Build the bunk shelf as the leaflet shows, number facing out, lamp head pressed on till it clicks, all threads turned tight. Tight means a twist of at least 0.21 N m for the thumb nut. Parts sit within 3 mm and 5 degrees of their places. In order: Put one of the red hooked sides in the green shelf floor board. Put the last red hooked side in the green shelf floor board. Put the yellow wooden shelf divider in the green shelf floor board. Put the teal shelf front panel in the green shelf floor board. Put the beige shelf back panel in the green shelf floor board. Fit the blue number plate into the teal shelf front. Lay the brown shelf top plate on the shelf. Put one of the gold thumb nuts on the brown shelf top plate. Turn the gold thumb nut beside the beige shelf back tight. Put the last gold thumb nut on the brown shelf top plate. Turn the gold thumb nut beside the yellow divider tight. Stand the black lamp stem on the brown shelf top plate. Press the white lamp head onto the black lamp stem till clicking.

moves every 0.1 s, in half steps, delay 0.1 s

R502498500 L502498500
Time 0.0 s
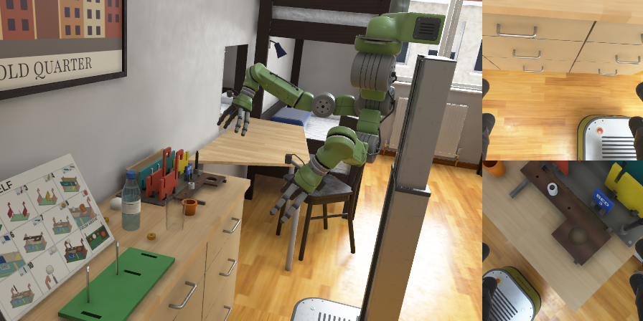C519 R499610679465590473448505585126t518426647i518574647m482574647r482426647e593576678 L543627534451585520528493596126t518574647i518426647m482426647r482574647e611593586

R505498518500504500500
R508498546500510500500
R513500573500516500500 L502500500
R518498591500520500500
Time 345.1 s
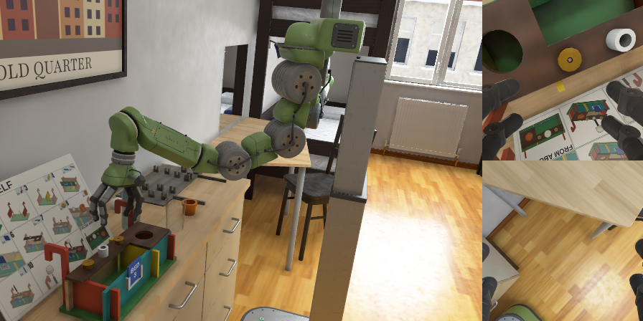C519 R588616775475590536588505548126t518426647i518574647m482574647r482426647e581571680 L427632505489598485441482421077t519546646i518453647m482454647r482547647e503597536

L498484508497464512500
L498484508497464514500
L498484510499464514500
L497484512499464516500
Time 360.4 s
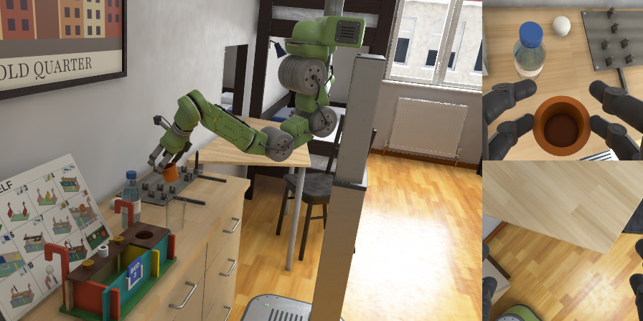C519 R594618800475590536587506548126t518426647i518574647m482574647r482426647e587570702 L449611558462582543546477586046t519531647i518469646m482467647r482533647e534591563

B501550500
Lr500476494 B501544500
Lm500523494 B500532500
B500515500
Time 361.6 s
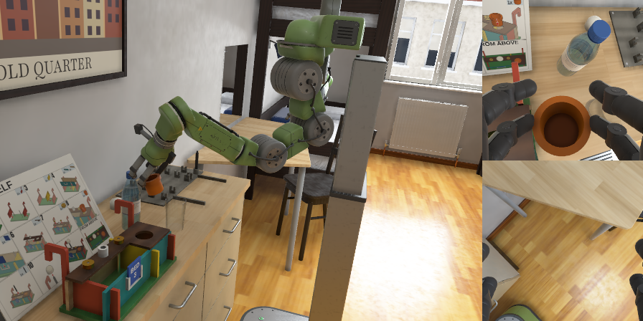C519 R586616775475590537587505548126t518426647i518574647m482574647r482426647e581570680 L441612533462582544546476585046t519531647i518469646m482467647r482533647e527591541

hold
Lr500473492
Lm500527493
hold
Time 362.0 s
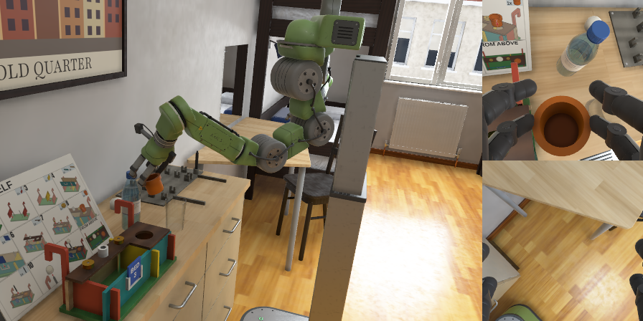C519 R587617776475590536587505548126t518426647i518574647m482574647r482426647e581570680 L442612534462582543546477585046t519531647i518469646m482467647r482533647e527591541

L500504492500502502500
L503510482500506506500m500528492r500472492
L505520472499510512500
L508530458497514520500
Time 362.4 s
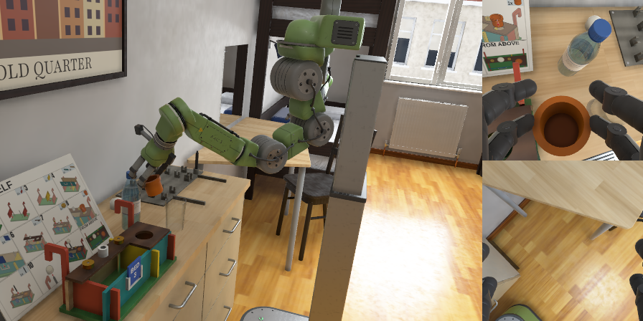C519 R587616776475590536587505548126t518426647i518574647m482574647r482426647e581570680 L442613532461581544550478584046t519531647i518469646m482467647r482533647e527593540

L511538448499518526500m500529492
L511540444499520528500r500471491
L511542442499522528500
L511542444501522526500m500529491
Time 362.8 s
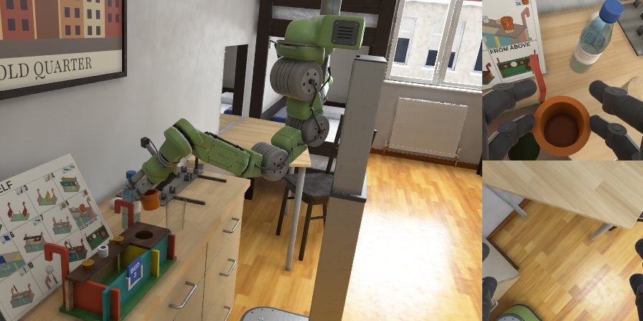C519 R587616776475590536587505548126t518426647i518574647m482574647r482426647e581570680 L443620523454574548562488578046t519531647i518469646m482467647r482533647e529597538

L508540450503518524500m500530491
L506534464501512518500r500470491
L505526478500508510500
L502514490500504504500
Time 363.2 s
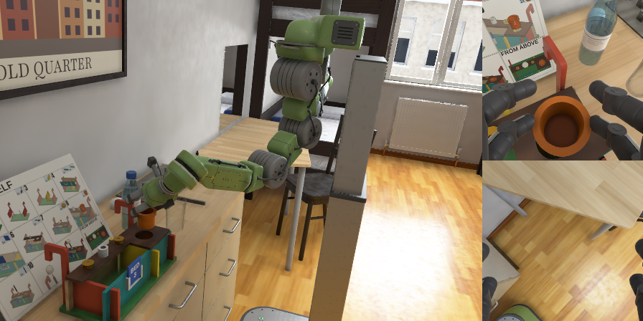C519 R587616776475590536587505548126t518426647i518574647m482574647r482426647e581570680 L445629512448565556573499568046t519531647i518469646m482467647r482533647e528601533

Lm500531491
Lr500469490
Lm500531490
hold
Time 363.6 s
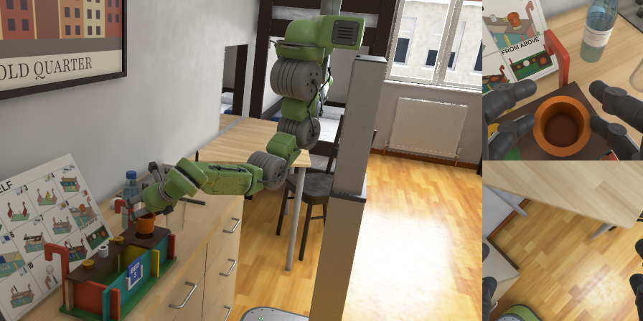C519 R587616776475590536587505548126t518426647i518574647m482574647r482426647e581570680 L445630512448564557574500567046t519531647i518469646m482467647r482533647e528602533

L500512496
L498524494498500500500m500532490r500468490
L498532494
L500534496
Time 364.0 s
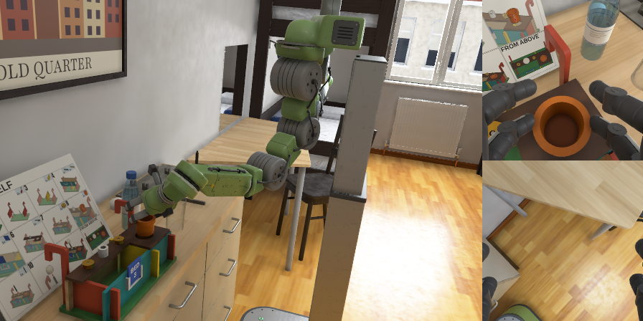C519 R587616776475590536587505548126t518426647i518574647m482574647r482426647e581570680 L445632511448564557574500567046t519531647i518469646m482467647r482533647e528602533

L500532498m500532489
L500528500m500533489r500467489
L502518500
hold
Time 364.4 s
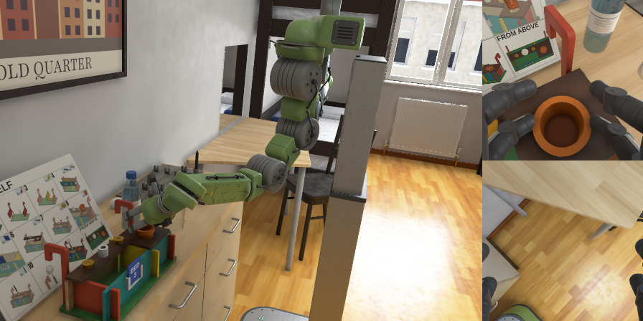C519 R587616776475590536587505548126t518426647i518574647m482574647r482426647e581570680 L444640511449565556574500567046t519531647i518469646m482467647r482533647e528604533

hold
Lr500466489
Lm500534489
hold
L500500498m500534488
L500504498
L500508498500500498500r500465488
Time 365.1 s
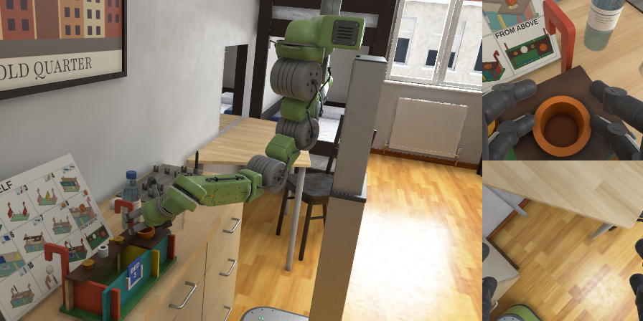C519 R587616776475590536587505548126t518426647i518574647m482574647r482426647e581570680 L444640511448565556574501567046t519531647i518469646m482467647r482533647e528604533

L500510498m500535488
L500508498
hold
Lr500464488
